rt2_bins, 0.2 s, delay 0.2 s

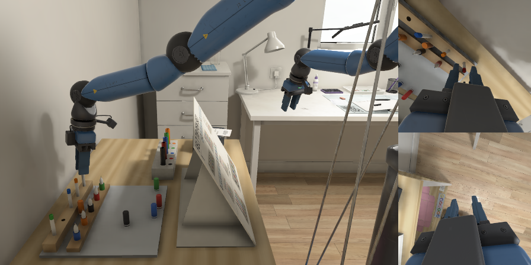R 657 81 952, 30 9 -95, 43 -90 5, 34. L 200 804 892, -7 12 -99, 86 51 0, 28. Base. Camera -696 461 1345, 94 0 -35, 0 -100 1

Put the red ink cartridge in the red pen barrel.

0 128 128 128 128 128 128 162 128 128 128 128 128 128 255 128 128 128
